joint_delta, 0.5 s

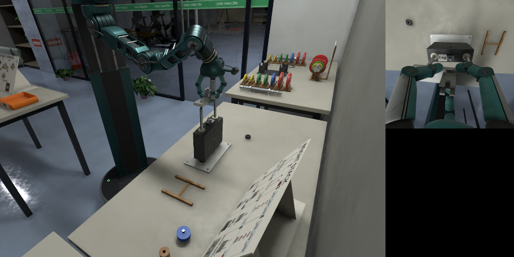R joints -25 62 59 38 -102 127, 579 306 297, -3 0 -100, 5 -100 0, 42, tips 0 -25 150, 20 11 151, -34 20 153. Torso joints 660. Base. Camera 1275 -117 636, -78 37 -51, 45 89 -4

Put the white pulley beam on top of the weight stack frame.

R501491496499510491484t500501500i491494496m514492496
